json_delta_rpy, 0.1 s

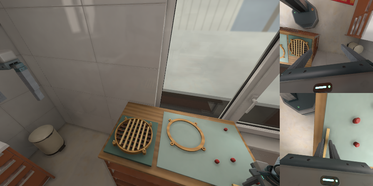R 236 -568 35, 0 0 -100, 94 -34 0, 21. L 475 424 500, 0 0 -100, 0 100 0, 128. Base. Camera 140 -7 742, 81 -6 -59, -7 -100 0

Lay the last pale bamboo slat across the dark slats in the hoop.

{}
